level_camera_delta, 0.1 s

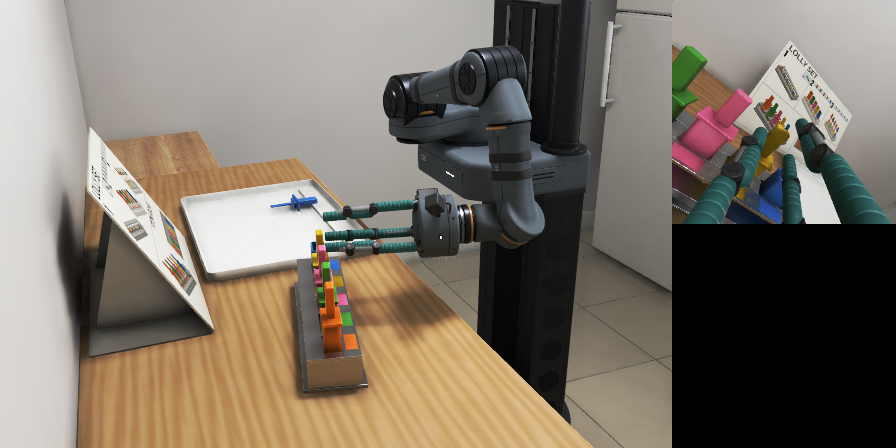R -24 430 1039, -100 3 -2, -3 -100 4, 42. Base. Camera 568, -2 37 93, 100 4 0

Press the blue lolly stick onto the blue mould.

R515494518488513498514 B500500500
